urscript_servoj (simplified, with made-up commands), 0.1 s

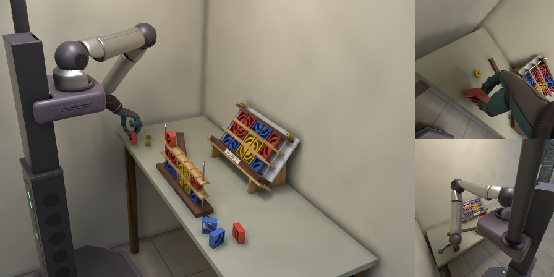R joints -17 86 34 109 52 -75 -36, 371 213 63, 2 -23 -97, 100 -6 3, 18, tips 15 30 124, 23 62 125, 7 63 125, -10 40 60, -21 39 54. Torso joints 888. Base. Camera -373 -1467 960, 51 73 -45, 83 -56 4
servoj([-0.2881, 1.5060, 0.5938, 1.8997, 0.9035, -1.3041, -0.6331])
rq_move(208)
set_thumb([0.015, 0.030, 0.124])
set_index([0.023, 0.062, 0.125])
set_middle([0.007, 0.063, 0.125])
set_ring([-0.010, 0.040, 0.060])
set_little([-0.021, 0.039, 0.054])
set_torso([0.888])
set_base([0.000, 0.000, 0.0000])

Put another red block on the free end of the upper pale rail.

servoj([-0.2114, 1.4267, 0.5909, 1.9892, 0.8861, -1.2896, -0.6462])
rq_move(247)
set_thumb([0.016, 0.039, 0.122])
set_index([0.023, 0.057, 0.124])
set_middle([0.006, 0.059, 0.124])
set_ring([-0.010, 0.040, 0.058])
set_little([-0.021, 0.040, 0.053])
